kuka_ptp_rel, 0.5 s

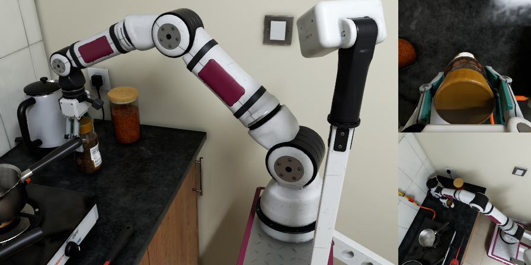R joints 11 43 6 70 -5 67 -4, 926 -86 104, -1 -2 -100, 0 100 -2, 78. Torso joints 357. Camera 296 793 685, 25 -84 -48, -96 -28 -2

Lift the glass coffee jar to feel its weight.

PTP_REL {A1 -0.02, A2 -1.57, A3 0.06, A4 -3.01, A5 0.24, A6 4.55, A7 -0.29}
GRIP(61.1)
